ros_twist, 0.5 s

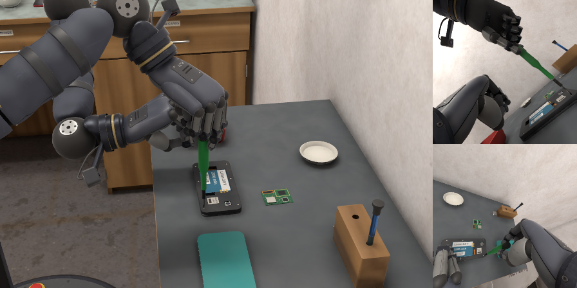R 439 -162 1022, 3 -1 -100, 94 -34 3, 2, tips 15 34 124, 16 58 125, 6 45 63, -10 43 56, -22 42 51. L 429 -50 955, 84 25 -49, -51 3 -86, 0, tips 21 -44 80, 18 -48 125, 6 -43 74, -10 -40 67, -22 -39 60. Base. Camera 509 -868 1489, -6 83 -56, 100 7 -1

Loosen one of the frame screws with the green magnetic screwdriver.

right_twist: {linear: {x: 0.000, y: 0.000, z: 0.006}, angular: {x: 0.00, y: 0.00, z: 0.00}}
right_gripper: {position: 0.000}
right_thumb: {thumb_x: 0.000, thumb_y: 0.000, thumb_z: 0.000}
right_index: {index_x: 0.000, index_y: 0.000, index_z: 0.000}
right_middle: {middle_x: 0.000, middle_y: 0.000, middle_z: 0.000}
right_ring: {ring_x: 0.000, ring_y: 0.000, ring_z: 0.000}
right_little: {little_x: 0.000, little_y: 0.000, little_z: 0.000}
left_twist: {linear: {x: 0.000, y: 0.000, z: 0.000}, angular: {x: 0.00, y: 0.00, z: 0.00}}
left_gripper: {position: 0.000}
left_thumb: {thumb_x: 0.000, thumb_y: 0.000, thumb_z: 0.000}
left_index: {index_x: 0.000, index_y: 0.000, index_z: 0.000}
left_middle: {middle_x: 0.000, middle_y: 0.000, middle_z: 0.000}
left_ring: {ring_x: 0.000, ring_y: 0.000, ring_z: 0.000}
left_little: {little_x: 0.000, little_y: 0.000, little_z: 0.000}
cmd_vel: {linear: {x: 0.000, y: 0.000}, angular: {z: 0.000}}
